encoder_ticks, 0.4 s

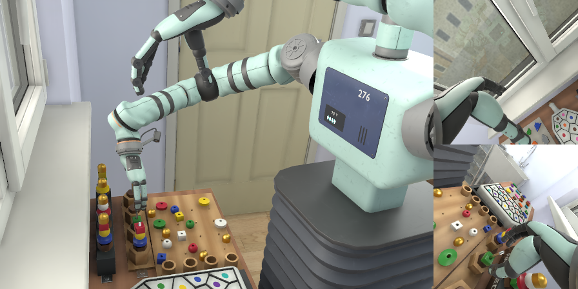R joints 42 54 -43 86 120 -78 -41, 472 -227 125, 0 0 -100, 7 100 0, 46, tips 13 10 104, 20 68 105, 5 69 105. L joints 125 57 -83 100 122 -98 101, 482 83 530, 0 0 -100, -100 0 0, 81, tips 13 10 103, 18 -89 104, 3 -90 105. Torso joints 312. Base. Camera 637 590 705, -36 -82 -45, -93 37 8
2522,2662,1560,3021,3409,1156,1583,46,13,10,104,20,68,105,5,69,105,3465,2701,1102,3185,3432,928,3192,81,13,10,103,18,-89,104,3,-90,105,312,0,0,2048

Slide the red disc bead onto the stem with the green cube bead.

2401,2768,1615,3104,3456,1165,1504,46,12,10,104,20,68,105,5,69,105,3465,2701,1102,3185,3431,928,3191,81,13,10,103,18,-89,104,3,-90,105,312,0,0,2048
